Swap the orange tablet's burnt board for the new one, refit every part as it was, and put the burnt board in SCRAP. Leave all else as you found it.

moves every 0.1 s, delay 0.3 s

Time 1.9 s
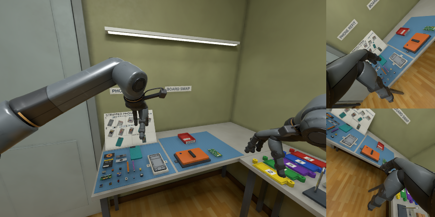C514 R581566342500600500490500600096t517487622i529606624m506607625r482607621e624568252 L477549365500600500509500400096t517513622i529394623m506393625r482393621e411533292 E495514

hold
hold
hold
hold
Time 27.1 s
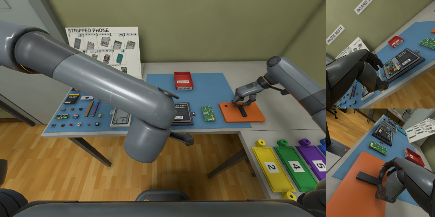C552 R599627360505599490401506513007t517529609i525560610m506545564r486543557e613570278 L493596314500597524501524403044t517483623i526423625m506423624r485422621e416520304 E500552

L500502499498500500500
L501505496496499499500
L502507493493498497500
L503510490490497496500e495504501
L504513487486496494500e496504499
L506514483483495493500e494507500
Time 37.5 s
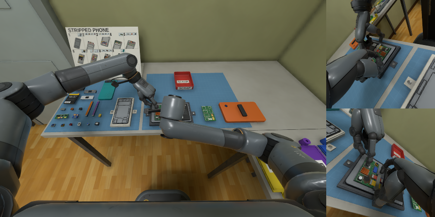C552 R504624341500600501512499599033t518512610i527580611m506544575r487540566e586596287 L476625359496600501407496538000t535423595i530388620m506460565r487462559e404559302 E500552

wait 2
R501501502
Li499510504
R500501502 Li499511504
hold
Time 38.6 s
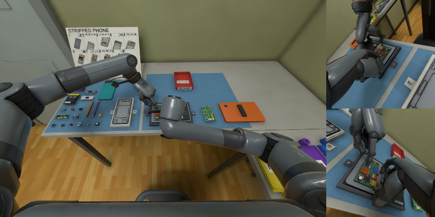C552 R504625341500600501512499599033t518512610i527580611m506544575r487540566e585596287 L476625359497600501407496538000t535423595i530389621m506460565r487462559e403559302 E500552

R500503501
Li499511503
Rt499500501
Rt500504498i500497497
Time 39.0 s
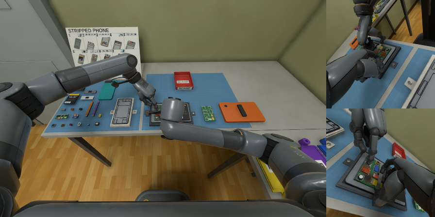C552 R504627342500600501512499599033t518512610i527580611m506544575r487540566e586597287 L476625359497600501407496538000t535423595i530390620m506460565r487462559e403559302 E500552

Rt500506498i500495498
Rt500505498i500500501
Rt500502500i500496499
Rt500509500i499488497m500500497r500500498
Rt501516498i498481493r500500497
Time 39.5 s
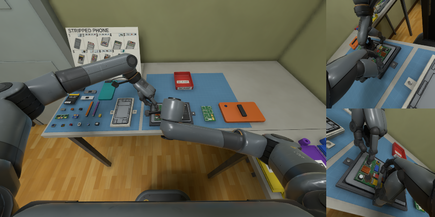C552 R504627342500600501512499599029t518515608i527579610m506544575r487540566e586597287 L476625359497600501407496538000t535423595i530390620m506460565r487462559e403559302 E500552

Rt502517497m500500497r500500497
Rt502516495i499485494m500500497r500500497 Li499512504
Rt502517495i499484493m500500497r500500497
Rm500500497r500500497
Rt502518495i499483493m500500497r500500497
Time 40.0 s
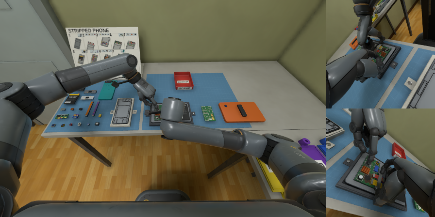C552 R504627342500600501512499599027t517516609i527577610m506544571r487540563e586597287 L476625359497600501407496538000t535423595i530390620m506460565r487462559e403559302 E500552

hold
R500501501501500500500t502519495i498482493m500500497r500501498
R500500500503500500500
R500498500503500500500
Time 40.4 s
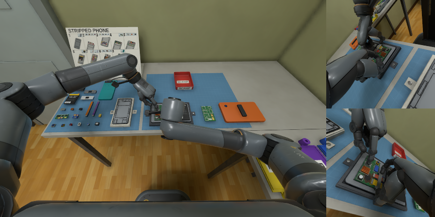C552 R504627342500600501512499599027t517516608i527577609m506544568r487541560e586597287 L476625359497600501407496538000t535423595i530390621m506460565r487462559e403559302 E500552

R500496501503500500500m500501498r500501499
R500494501
R500495501500500500500
R499493502497500500500
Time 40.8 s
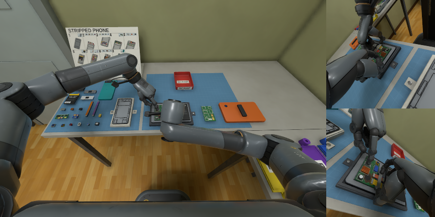C552 R504626342499600505513495599027t516517608i527577610m506544565r487542558e586597286 L476625359497600501407496538000t535423595i530390621m506460565r487462559e403559302 E500552

R499492502495499500500
hold
R500499501499500500500
hold
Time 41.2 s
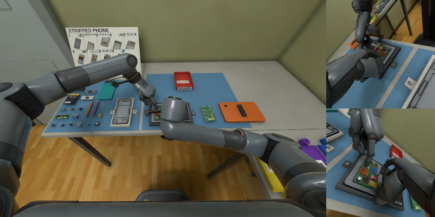C552 R504623342499600503512497599027t516517608i527577610m506545564r487542557e586596287 L476625359497600501407496538000t535423595i530390621m506460565r487462559e403559302 E500552

hold
R500495505500496500500t504517495r500501499
R501490510500491500500t504516496i499484493
R503490517500486499500t504514496i499485494
R504492522499484499500t503514496
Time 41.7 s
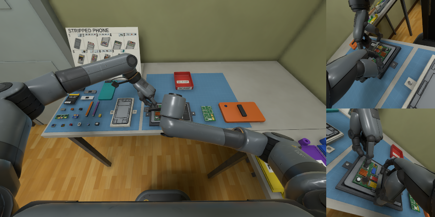C552 R504622342499600501511499599027t516517608i527577610m506545564r487542557e585596288 L476625359497600501407496538000t535423595i530390621m506460565r487462559e403559302 E500552

R505494526499483500500t502513497i499486495e513483505
R505497527500483500500i499487495e512483504
R505499528501483500500 Li499512503
R505501528500483500500t502512497
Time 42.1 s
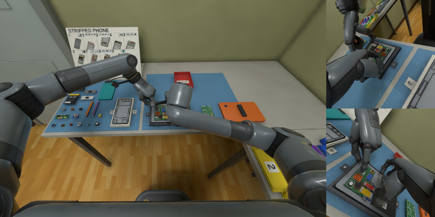C552 R505618349500600501490499599028t517517608i527577610m506545564r486543556e589591289 L476625359497600501407496538000t535423595i530390621m506460565r487462559e403559302 E500552

R505502528500482500500
R505504527500482500500
R505506527500483500500i499488496
R505509527500483500500
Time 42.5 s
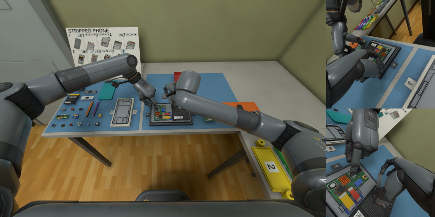C552 R507618359501600501468499595028t517516609i527577609m506545564r486543556e593585291 L476625359497600501407496538000t535423595i529390621m506460565r487462559e403559302 E500552

R505511525500482500500
R504514523500482500500
R503518520501483500500 Li499511504
R503521515501484500500
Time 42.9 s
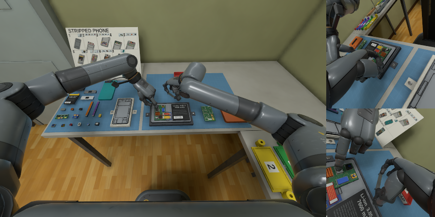C552 R509620372501600501441500581028t517516608i527577609m506545564r486543556e593580294 L476625359497600501407496538000t535423595i529390620m506460565r487462559e403559302 E500552

R502519509500488500500
R501515505500493500500
R500511502500496500500
R500508500 Li499511503
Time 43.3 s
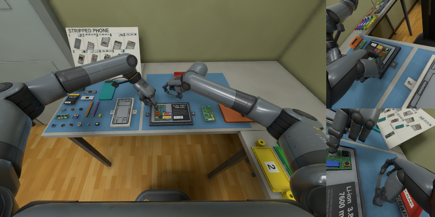C552 R511627379501600502424499565028t517516608i527577609m506545564r486543556e590578298 L476625359497600501407496538000t535423595i530390621m506460565r487462559e404559302 E500552

hold
R500504501
hold
hold
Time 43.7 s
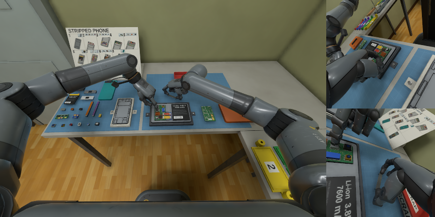C552 R511631380500600502419499559028t517516608i527577609m506545564r486543556e588579298 L476625359497600501407496538000t535423595i530390621m506460565r487462559e403559302 E500552

R500502500
Rt501509498i499491497
R500502501t501503499i500497499
Rt500499500i500501500
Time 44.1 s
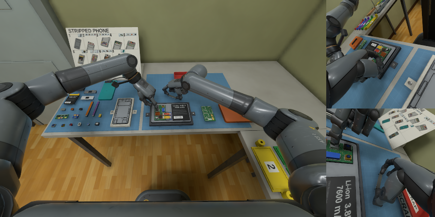C552 R511631380500600502419499559028t517516608i527577609m506545564r486543556e588579298 L476625359497600502407496538000t535423595i529390621m506460565r487462559e403559302 E500552

Rt500498500
Rt500497501i500502502
Rt500497502i500503503
Rt500497502i500503504
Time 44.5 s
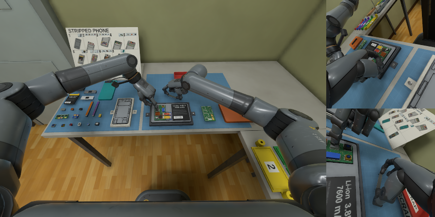C552 R511631380500600502419499559028t517516608i527577609m506545564r486543556e588579298 L476625359497600501407496538000t535423595i530390621m506460565r487462559e403559302 E500552

Rt500498502
R500500501i500500501m500499504r500499503
R500498501i500500499
R500495501
R500493501m500500504r500499504
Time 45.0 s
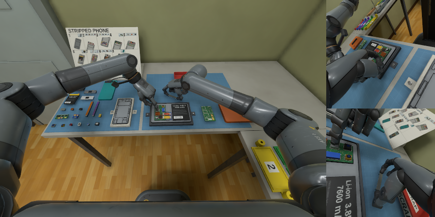C552 R511632380500600502419499559034t517511611i527580613m506545564r486543556e588579298 L476625359497600501407496538000t535423595i530390621m506460565r487462559e403559302 E500552

R500494501t500501500m500500505r500499505
R499497501m500500505r500499505
Rm500500504r500499504
hold
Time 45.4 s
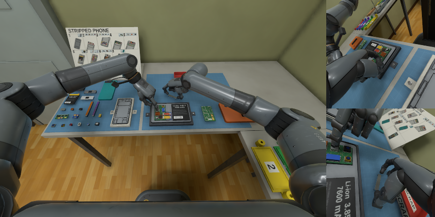C552 R511629380500600502419499559034t517511611i527580612m506544569r487542561e589579298 L476625359497600501407496538000t535423595i530390621m506460565r487462559e403559302 E500552

hold
R499494498500498500500m500500501r500500501
R498488493500495500500t500503497i500497497
R496485481500491500500t500505496i500495497e512490497
R494486469499488501500i500495498
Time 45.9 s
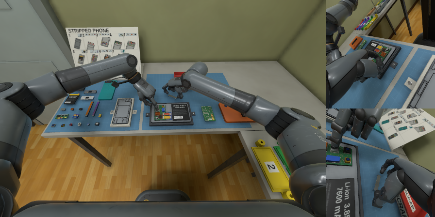C552 R511629380500600502419499559033t517512611i527580612m506544574r487540566e589578298 L476625359497600501407496538000t535423595i530390621m506460565r487462559e403559302 E500552

R492489461499486501500t500499500i500501500
R490494456499484501500t500505500i499495499m500500499r500500499
R489499454498484500500t500502500i500498500m500501500r500499500
R489503454498484500500t500505499i499495499m500500499r500500499
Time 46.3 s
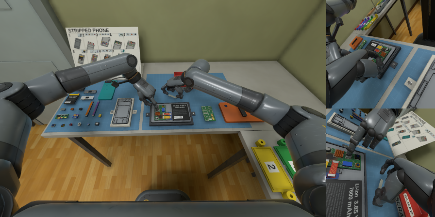C552 R509622372500600502413499549027t517516608i527576609m506543575r487540567e594575297 L476625359497600501407496538000t535423595i530390621m506460565r487462559e404559302 E500552

R489506459499485501500t500500499i500501500m500500501r500500501
R491509466499488501500t500499500
R493510478498492500500
R496510488498495500500 Li499510503
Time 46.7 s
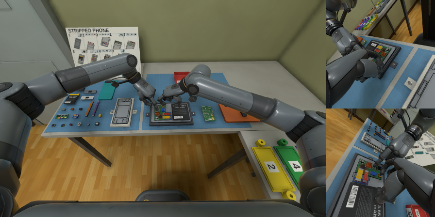C552 R505621352499600502404499527022t517519608i526573609m506544574r487540566e599575292 L476625359497600501407496538000t535423595i530390621m506460565r487462559e403559302 E500552

R498506496
hold
R499501501500500500500
hold
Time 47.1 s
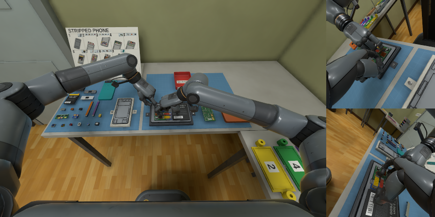C552 R502625341498600500401498514024t517518607i526574609m506544575r487540567e601577290 L476625359497600501407496538000t535423595i530390621m506460565r487462559e403559302 E500552

hold
R499503501
R498506502
R498507502
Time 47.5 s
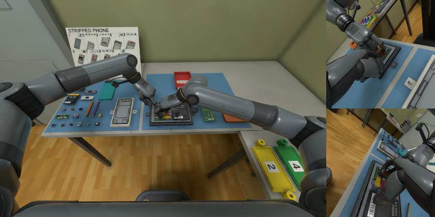C552 R502625340498600500401498513024t517518607i526574609m506544575r487540567e600577290 L476625359497600501407496538000t535423595i530390621m506460565r487462559e403559302 E500552

R500506501
hold
hold
Rt500502500i500498500
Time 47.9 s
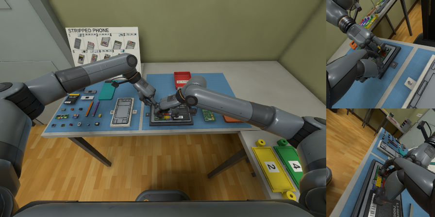C552 R501627341498600500401498513024t517518607i526574609m506544575r487540567e600578290 L476625359497600501407496538000t535423595i530390621m506460565r487462559e403559302 E500552

Rt500504500i499495500
hold
Rt500504500i499495500
Rt501502500i500497499m500500499r500500499
Rt501508498i499492496m500500497r500500497
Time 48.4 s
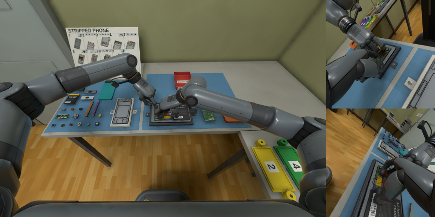C552 R501627341498600500401498513021t517520607i526571609m506544575r487540567e600578290 L476625359497600501407496538000t535423595i530390621m506460565r487462559e403559302 E500552

R500503501t502514497i499487494
Rt502515496i499485493m500500497r500500497
Rt502516496i499484493m500500497r500500497
Rm500500497r500500497
Rm500500497r500500497
Rm500500497r500500497
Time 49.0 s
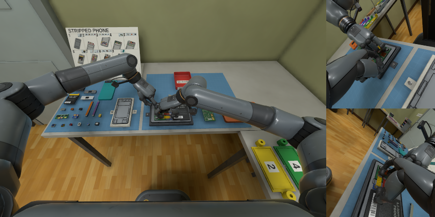C552 R501627341498600500401498513020t517520607i526571609m506544572r487540564e600578290 L476625359497600502407496538000t535423595i530390621m506460565r487462559e403559302 E500552

hold
Rm500500497r500501498
R500502501
R500501501
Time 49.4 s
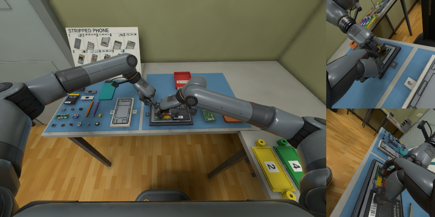C552 R501627341498600500401498513020t517520608i526571609m506544568r487540560e600578290 L476625359497600502407496538000t535423595i530390621m506460565r487462559e403559302 E500552

R499499501m500501498r500501498
R499497501
R499495501
R500495501
